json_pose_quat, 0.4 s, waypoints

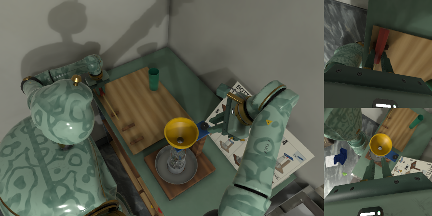R 465 -172 1271, -22 45 -87, 73 66 16, 20. L 329 492 839, 0 -1 -100, 100 0 0, 19. Base. Camera 132 -391 1845, 34 49 -80, 84 -54 2
{"right": {"position": [0.465, -0.172, 1.271], "rotation": [0.193, -0.374, -0.891, -0.169], "gripper": 0.020}, "left": {"position": [0.329, 0.492, 0.839], "rotation": [0.004, 0.708, 0.706, -0.001], "gripper": 0.019}, "base": [0.000, 0.000, 0.000]}

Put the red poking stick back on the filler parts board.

{"left": {"position": [0.330, 0.492, 0.837], "gripper": 0.000}}
